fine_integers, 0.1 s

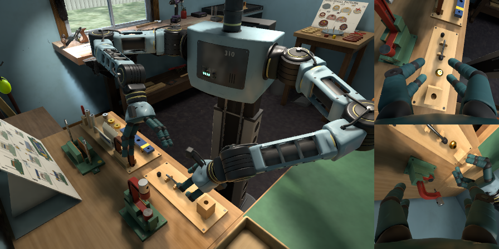R 478 -35 194, 37 52 -77, -44 83 35, 112, tips 19 -66 131, 19 66 131, -19 66 131, -19 -66 131. L 452 100 108, -10 -64 -76, -99 -1 14, 42, tips 19 29 131, 19 -29 131, -19 -29 131, -19 29 131. Base. Camera 858 373 657, -67 -47 -57, -57 82 0
47822,-3469,19366,-4808,25230,6457,11170,1858,-6599,13110,1857,6599,13109,-1857,6598,13110,-1857,-6591,13113,45226,9977,10765,18285,-17220,5241,4199,1870,2873,13075,1857,-2946,13113,-1857,-2852,13069,-1857,2879,13112,0,0,0

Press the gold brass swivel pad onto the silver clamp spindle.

47833,-3465,19359,-4803,25228,6456,11170,1858,-6583,13117,1857,6567,13122,-1857,6567,13122,-1857,-6567,13123,43081,8635,8331,15743,-17978,7024,4190,1870,2861,13072,1857,-2940,13118,-1857,-2883,13074,-1857,2910,13117,-12,-4,0
